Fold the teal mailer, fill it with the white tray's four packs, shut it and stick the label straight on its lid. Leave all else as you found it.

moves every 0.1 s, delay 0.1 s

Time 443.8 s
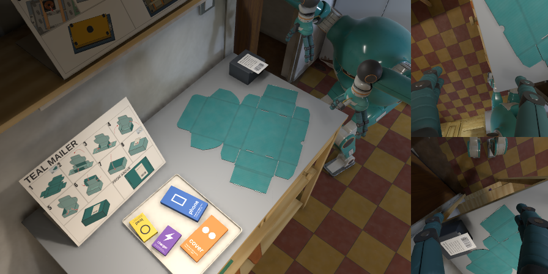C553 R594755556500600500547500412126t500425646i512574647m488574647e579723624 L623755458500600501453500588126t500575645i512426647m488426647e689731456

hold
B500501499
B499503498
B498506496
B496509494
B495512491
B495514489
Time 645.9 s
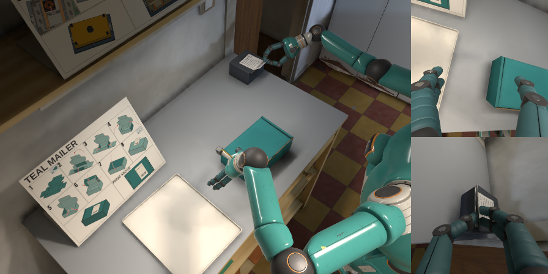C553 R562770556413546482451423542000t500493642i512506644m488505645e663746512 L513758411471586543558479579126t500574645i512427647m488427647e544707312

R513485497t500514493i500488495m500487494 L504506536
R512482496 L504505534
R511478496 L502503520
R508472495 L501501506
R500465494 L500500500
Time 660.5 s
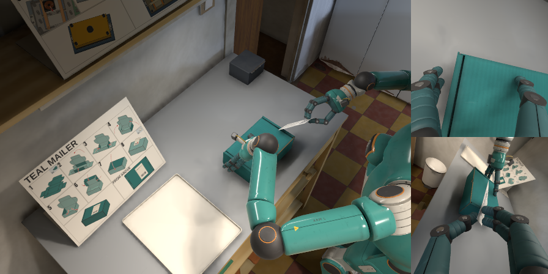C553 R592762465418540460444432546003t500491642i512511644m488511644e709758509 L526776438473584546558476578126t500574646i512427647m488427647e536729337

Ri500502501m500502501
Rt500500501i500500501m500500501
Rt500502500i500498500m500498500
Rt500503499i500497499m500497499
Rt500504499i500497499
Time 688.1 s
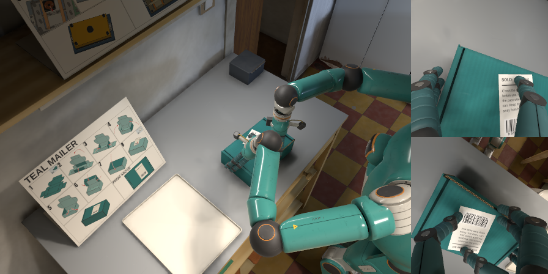C553 R559770441499600490486490401062t500461646i512540646m488540646e622728484 L527775438470585543555479581126t500573646i512427647m488427647e536730339

Lt500495502
Rt500506498
R499499498t500506499
Rt500505499 Lt500496502
Rt500505500
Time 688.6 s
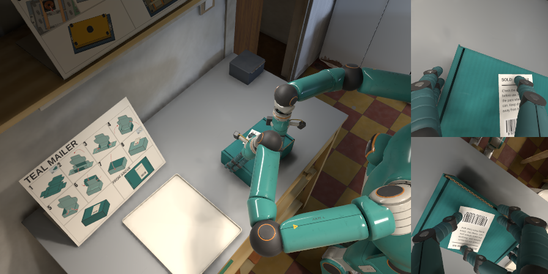C553 R559769441499600490486490401062t500460645i512540646m488540646e622727483 L527775438470585543555479581126t500573646i512427647m488427647e536730339

L499506499
Rt500504500 L499510499t500496501
L499513498
Rt500504500 L499513498t500496501
Rt500504500 L500512499
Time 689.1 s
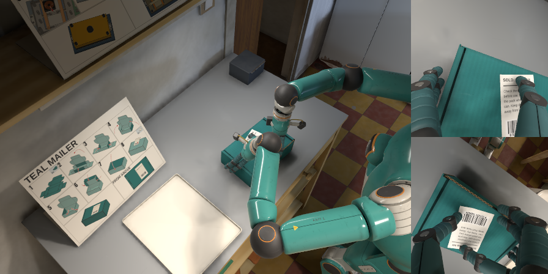C553 R559769440499600490486490401063t500460645i512540646m488540646e622727483 L527776437470585544555477581126t500576645i512427647m488427647e536730338

R498500497 Lt500493503
R498500496t500504500
R498500495 Lt500492503
R497500495 Lt500492504
R497500494 Lt500491504
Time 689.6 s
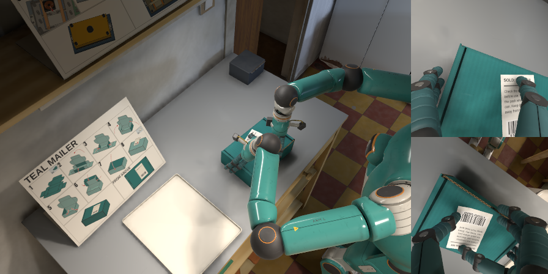C553 R558769440499600490486490401066t500457646i512540646m488540646e621727483 L527776438470584545554476580126t500576644i512427647m488427647e537730338

R497501494
Rt500509499 Lt500491503
Rt500511499
Rt500512499 Lt500491503
Rt500513499
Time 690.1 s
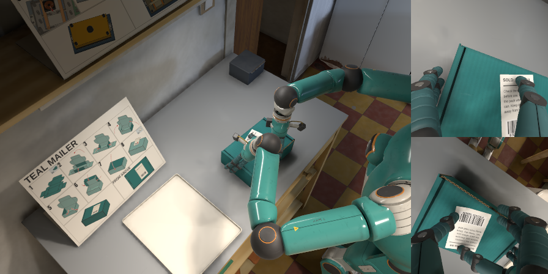C553 R558769439499600491486491401068t500454646i512540646m488540646e621727482 L527776438471584545555476580126t500575645i512427647m488427647e537730338

Rt500513499
R500500501t500514499 L500509499t500491504
R502500506t500515499 L499508499t500490504
R503500508 L500507499
R505499509 L500506499
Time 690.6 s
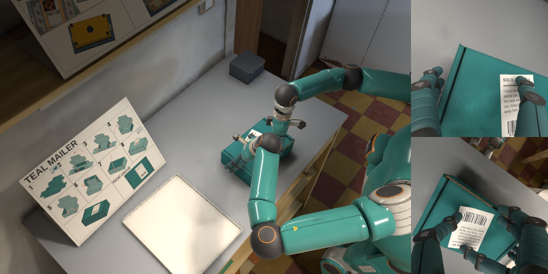C553 R559769441499600491486490401061t500462645i512540646m488540646e622727483 L527776438471585545555477580126t500575645i512427647m488427647e536730338

R506498510t500505499 L499505499
R507497510t500500499 L499504499
R504497507t500493500
Rt500491501 L499505499
Rt500492501
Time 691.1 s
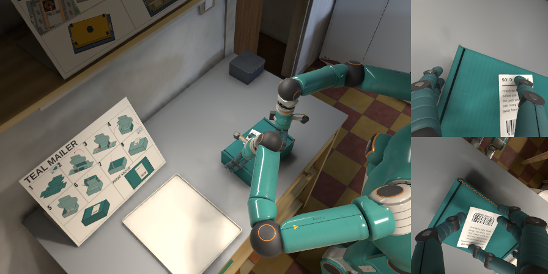C553 R561767445498599490487490401057t500465644i512540646m488540646e625727488 L527775438470585543555478581126t500573646i512427647m488427647e536730339

Rt500495501 Lt500492502
R500501501500498500500 L498504498497500501500
R500498503500492500500 L495496495496502501500t500493502e498490499
R500495504500485500500 L491487490496504502500
R500493505501482500500e499486503 L490486483496503503500
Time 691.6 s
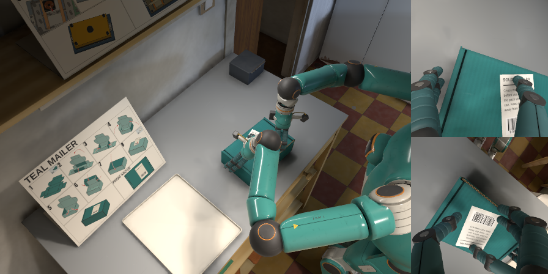C553 R561767446499599490495490401064t500459646i512540646m488540646e625727488 L526774436471586542557481580125t500569647i512427647m488427647e536728339

R499494505501481500500e500480504 L491492476495501503500t500504499
R498495506500482500500e499484502 L491495474495501503500t500506498
R496496506500482500500 L491496474495500503500t500506498
R493498506501482500500 L491499474496500503500
R490499506501481500500 L491500476496500503500t500502499
